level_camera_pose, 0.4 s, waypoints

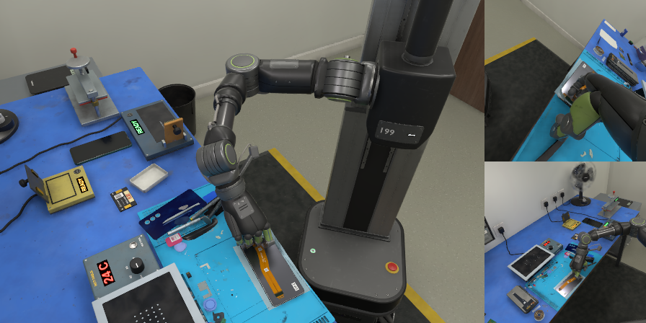R 27 732 532, 9 98 17, 51 10 -85, 30, tips 18 19 98, 19 81 97, 6 50 70, -12 46 64, -26 44 58. Camera 1502, -1 69 73, 100 1 0
R507683383509598517551510415030t500500500i500500500m500500500r500500500l500500500

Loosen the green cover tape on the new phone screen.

R506684383509598517551510415030l500500499
